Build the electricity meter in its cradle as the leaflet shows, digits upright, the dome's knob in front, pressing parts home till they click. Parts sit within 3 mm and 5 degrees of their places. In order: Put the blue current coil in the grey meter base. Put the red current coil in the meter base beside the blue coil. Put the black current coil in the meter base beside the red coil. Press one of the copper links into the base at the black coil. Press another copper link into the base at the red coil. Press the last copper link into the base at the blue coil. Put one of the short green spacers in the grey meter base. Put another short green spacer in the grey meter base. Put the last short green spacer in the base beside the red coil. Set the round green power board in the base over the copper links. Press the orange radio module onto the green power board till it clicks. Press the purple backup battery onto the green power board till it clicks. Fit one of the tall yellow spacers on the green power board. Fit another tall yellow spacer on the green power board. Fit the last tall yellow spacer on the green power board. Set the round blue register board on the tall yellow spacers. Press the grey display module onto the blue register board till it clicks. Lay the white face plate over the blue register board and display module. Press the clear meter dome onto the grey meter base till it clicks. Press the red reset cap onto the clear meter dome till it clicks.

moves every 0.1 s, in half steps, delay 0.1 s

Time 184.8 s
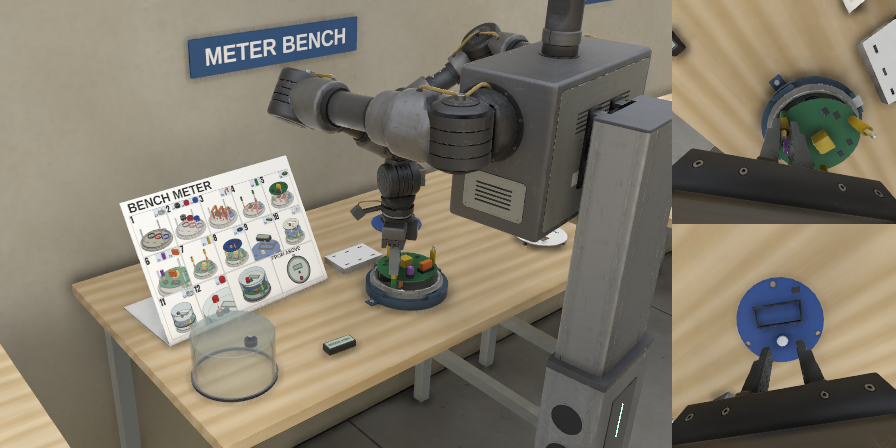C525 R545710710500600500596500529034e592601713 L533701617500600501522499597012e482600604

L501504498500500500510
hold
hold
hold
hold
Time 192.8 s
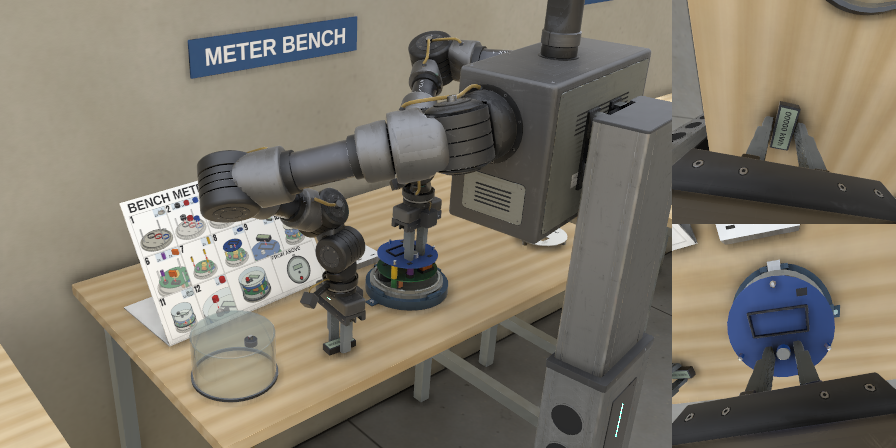C525 R544696626500600500574500567027e555599679 L502718572501600500447500584025e455619543

hold
L500500500
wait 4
R500490500 L500490500
R502478501 L502478501
R505466514500502500500 L507464513
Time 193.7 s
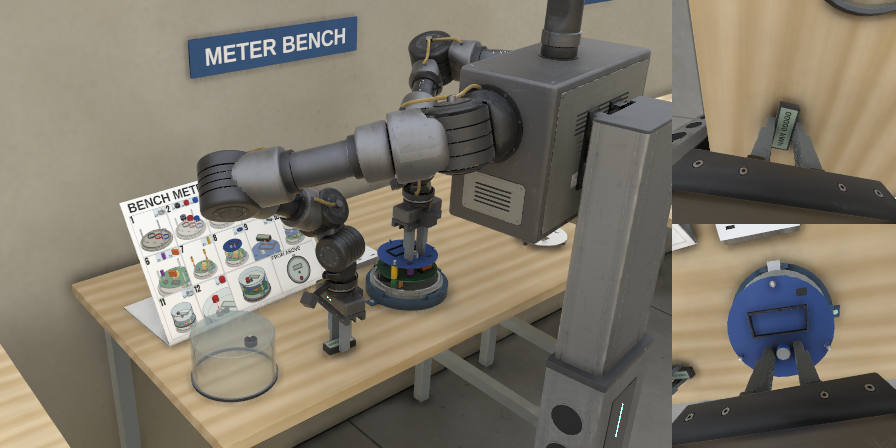C525 R544695626500600500574500567027e555597679 L502716571501600500447500585025e455618543

R511462529500504500506 L517452528
R523474553 L528446549499498502500
R538490572 L539446568499496502500e514458614
R558504579500496500500 L545448580500496500500e528452622
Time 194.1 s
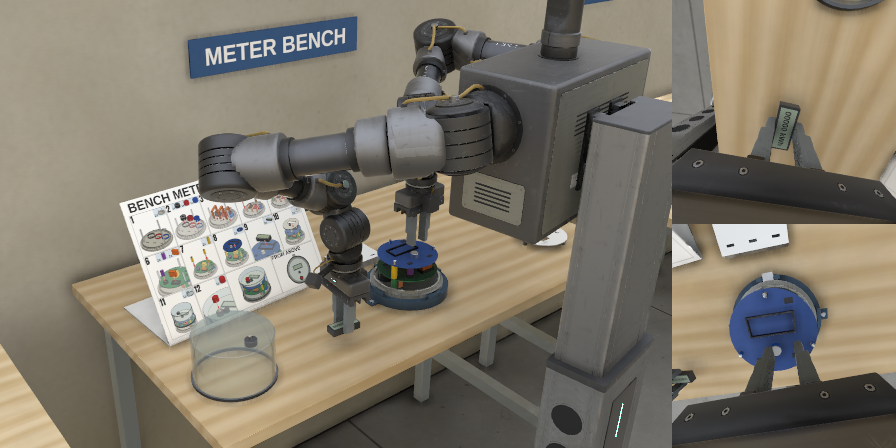C525 R548688634500600500575500566033e562592689 L506706578500600501446500584025e456610560

R572512578500492500500 L547448584e537450616
R582516570500488500500 L550446586500496500500
R586518568500486500500 L550448583
R587518567500484500500 L548448585500496500500
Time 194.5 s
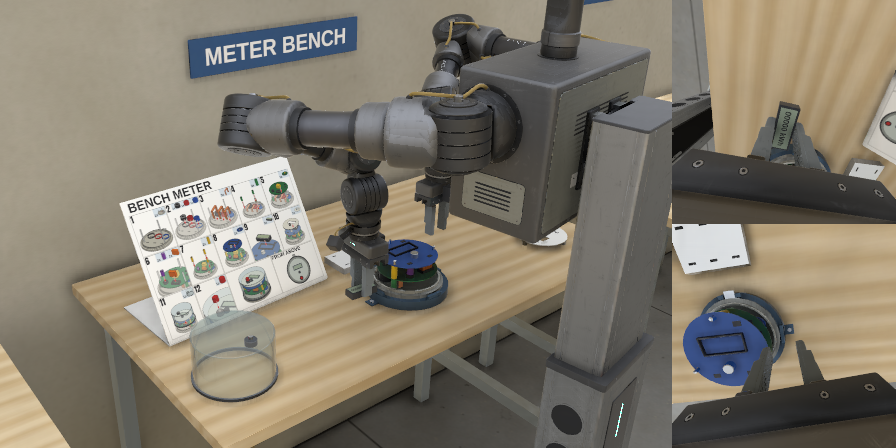C525 R563691650500600500571500570033e578594704 L516695596500600501443500582025e465600583

R587520567501484498500 L547452586501496498500
R587520567501486498500e603514559 L550462586e554448571
R589520565500486500500e619512556 L552474587500498500500e564448577
R592518561500486500500 L553492589500498500500e569474571
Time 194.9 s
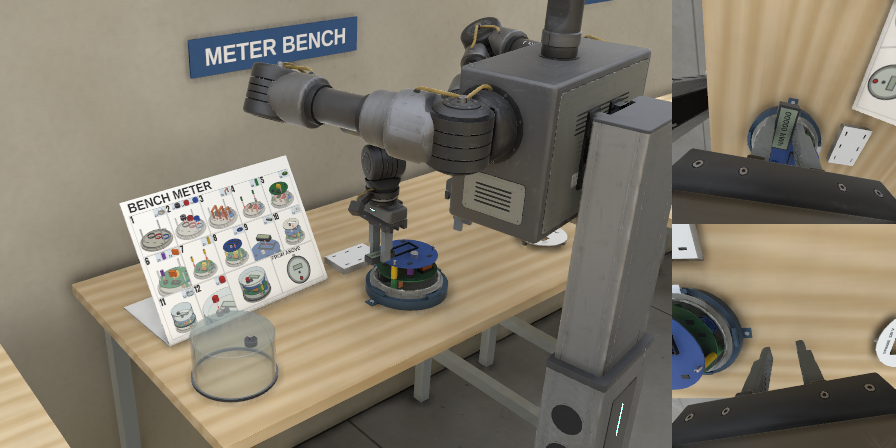C525 R581695664500600500563500578033e601598717 L526686615501600501442500581025e477589599

R595518557500486500500 L553508586501496498500e562504557
R593518553500486500500 L542518573
R591520552500488500500e670526515 L530524553
R593520553501488498500e680526502 L517524528
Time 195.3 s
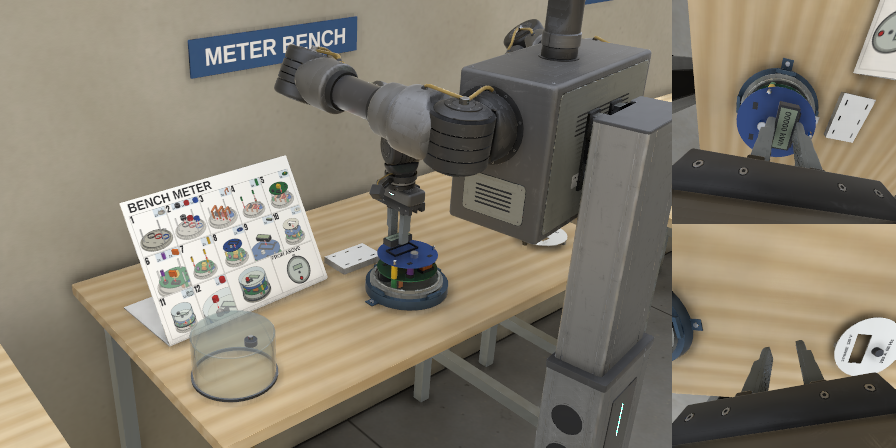C525 R601699676500600500554500584033e633602723 L536688632501600500440500580025e488592609

R596518556501486498500e673510484 L507518510
R595518553500486500500e661498467
R595518553500486500500e651490457
R589518551500488500500 L500500500
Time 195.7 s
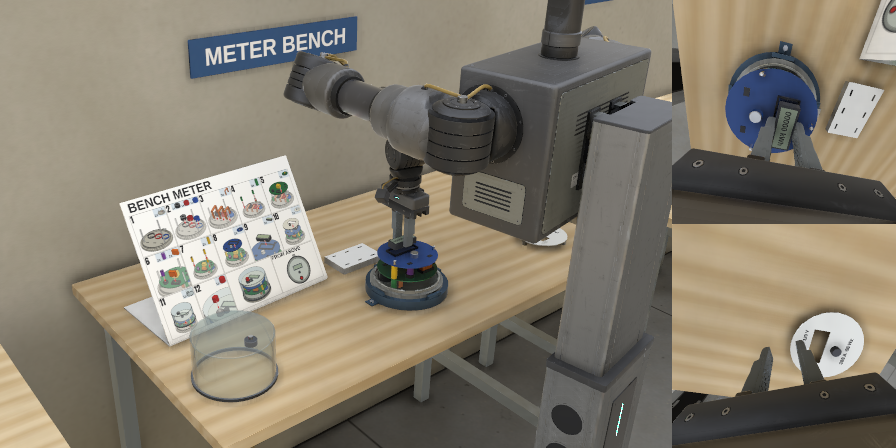C525 R621703688500600499547500589033e668603718 L538691634501600501440500580025e489593610

R582518548500488500500 L500500500
R560512536500490500500
R540508523
R517502511502498501500
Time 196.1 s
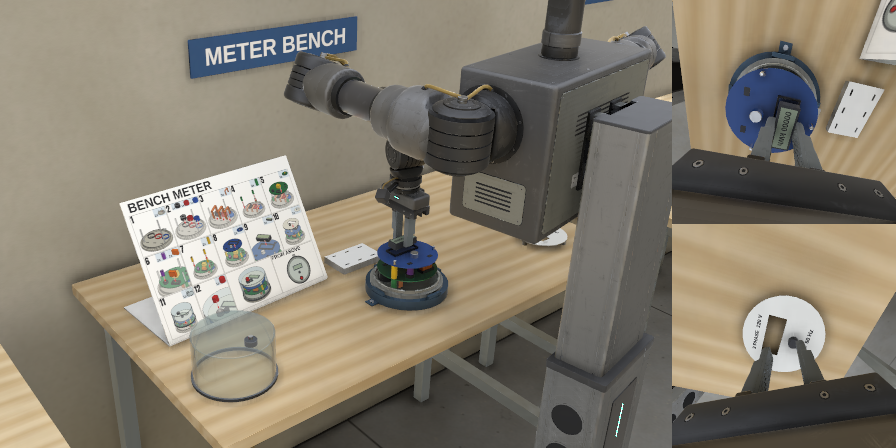C525 R637707697500600499540501592033e686601709 L538691634501600501440500580025e489594610

R505500504
hold
hold
hold
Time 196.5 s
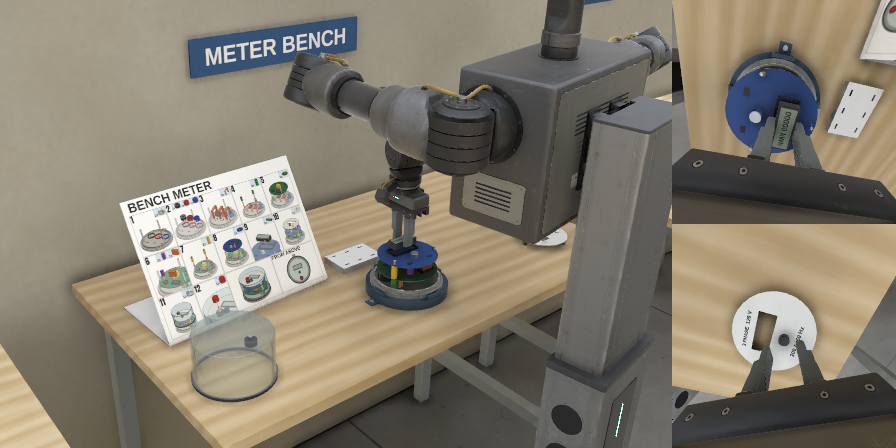C525 R638707698500600500539500592033e687601708 L538691634501600501440500580025e489594610

hold
hold
R500500497
hold
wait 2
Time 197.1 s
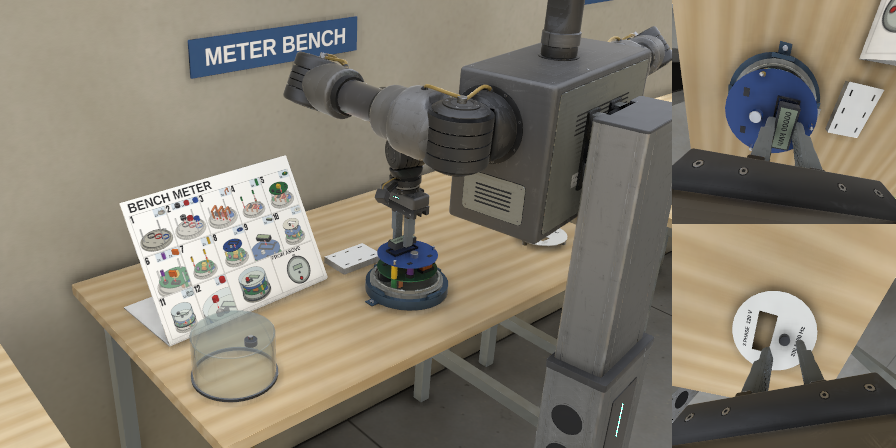C525 R638707698500600500539500592033e687601708 L538691634501600501440500580025e489594610

L498502499499500502500
L500506497
L500510497499500502500
L501512498
L500510500
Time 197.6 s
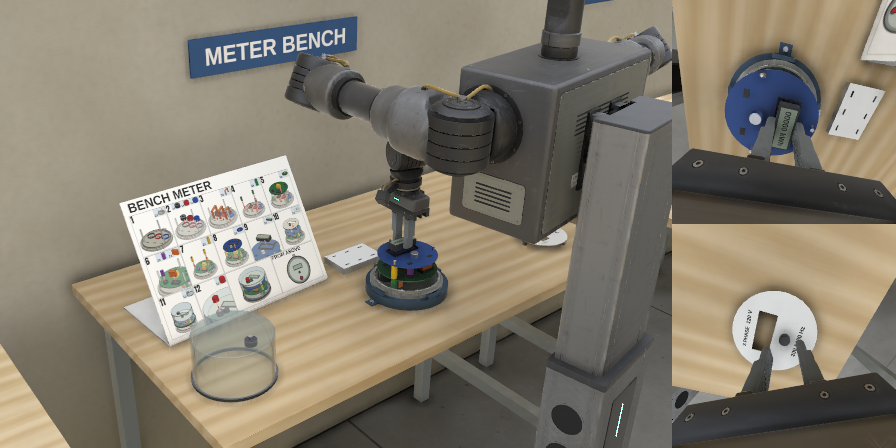C525 R638707697500600500539500592033e687601708 L538693634500600500440500580025e490595611

L500508500
hold
hold
hold
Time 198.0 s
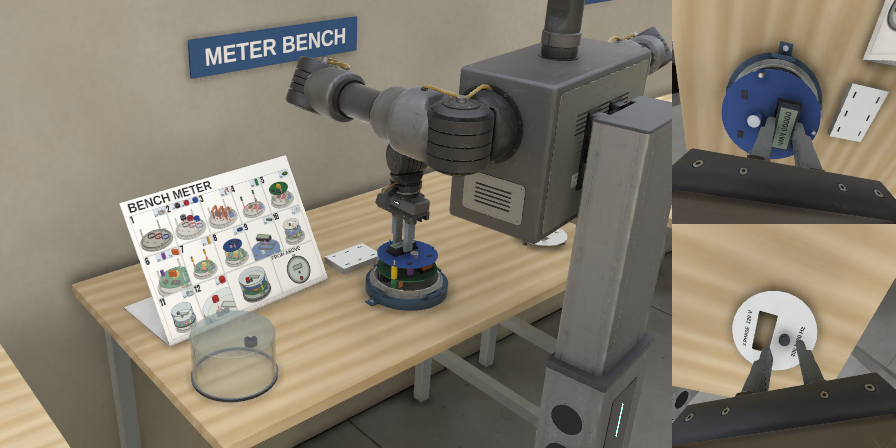C525 R638707698500600500539500592033e687601708 L538694634500600500440500580025e490596611

L498502499
L498506499
L498512499
L498516499
L498520499
R499500502 L498522499
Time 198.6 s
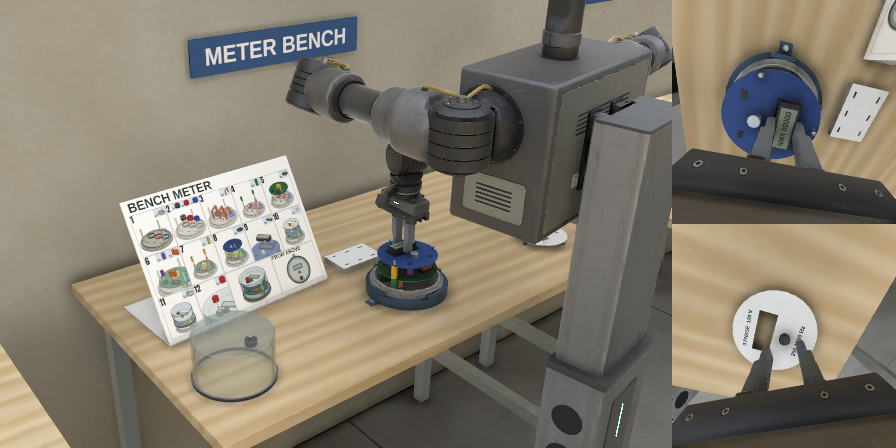C525 R638707697500600500539500592033e687601709 L538695634500600500440500580025e490596611

hold
hold
L498514499
L498508499
L498500499
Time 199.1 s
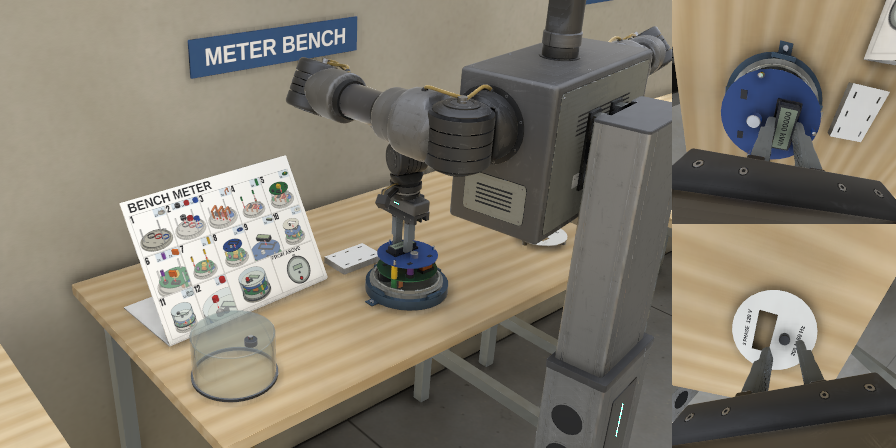C525 R638707697500600500539500592033e687601708 L538695634500600500440500580025e490596611

L498496499
L498494499
hold
hold
